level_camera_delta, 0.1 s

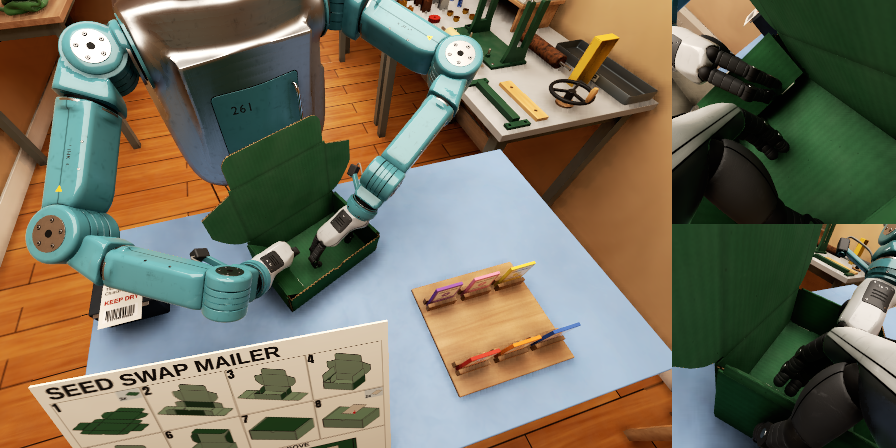R -140 622 327, -24 92 30, 75 -2 66, 41, tips 15 18 124, 21 74 126, 4 74 125. L -8 651 380, -3 100 3, 80 1 61, 76, tips 16 -1 124, 21 -90 126, 5 -92 124. Base. Camera 667, 0 82 57, 100 0 0

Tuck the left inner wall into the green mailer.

R501503500500500503498t500501500i500500500m500499500 L502514504502500500497t499497500i500499500m500501501 B500500500
